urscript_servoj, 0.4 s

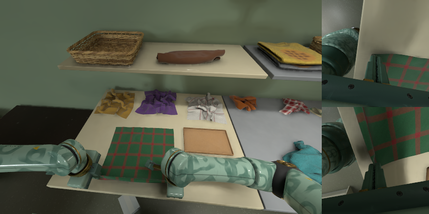R joints 48 18 -85 122 88 -129 50, 266 -24 866, 6 1 -100, 100 2 6, 2. L joints 63 72 -101 139 70 -84 11, 262 274 864, 6 -1 -100, 100 1 6, 2. Torso joints 372. Base. Head 6 46. Camera 135 8 1410, 69 7 -72, 10 -99 0
servoj([0.8416, 0.3194, -1.4816, 2.1264, 1.5440, -2.2466, 0.8805]) # right
rq_move(249) # right
servoj([1.0974, 1.2503, -1.7684, 2.4235, 1.2261, -1.4613, 0.1918]) # left
rq_move(250) # left
set_torso([0.372])
set_base([0.000, 0.000, 0.0000])
set_head([0.1007, 0.8000])

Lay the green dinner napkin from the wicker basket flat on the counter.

servoj([0.7980, 0.3223, -1.5012, 2.1084, 1.4741, -2.2150, 0.8507]) # right
rq_move(242) # right
servoj([1.0488, 1.2364, -1.7878, 2.4023, 1.1587, -1.4284, 0.1990]) # left
rq_move(249) # left
